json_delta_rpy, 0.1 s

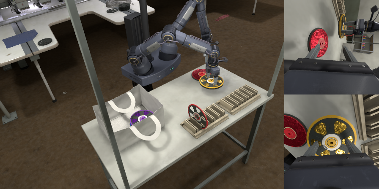R 545 68 70, 0 1 -100, 88 -47 0, 91. L 359 259 85, 53 -74 -42, 11 -44 89, 79. Base. Camera 1232 -1085 1051, -62 47 -63, 67 73 -11

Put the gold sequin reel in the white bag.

{"right": {"position": {"x": -4.9, "y": -21.8, "z": 11.1}, "rotation": {"roll": 0.1, "pitch": -0.1, "yaw": 0.6}, "grip": 0.78}, "left": {"position": {"x": 10.0, "y": -1.3, "z": 4.3}, "rotation": {"roll": 3.2, "pitch": -2.1, "yaw": -0.1}, "grip": 0.35}}
